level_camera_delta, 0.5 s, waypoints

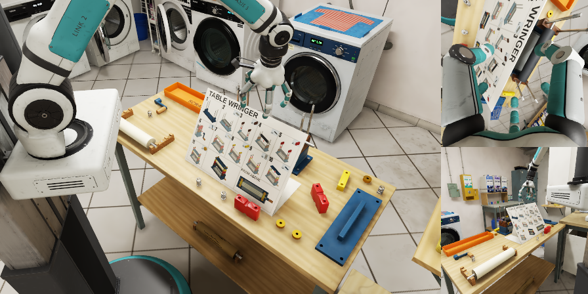R 130 553 848, -4 97 22, 93 -4 36, 115, tips 0 -66 146, 62 -20 147, 39 53 147, -38 53 147, -63 -20 147. Base. Camera 879, 0 67 75, 100 1 0

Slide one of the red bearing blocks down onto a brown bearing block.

R450560380507542499501t500500500i500500500m500500500r500500500l500500500
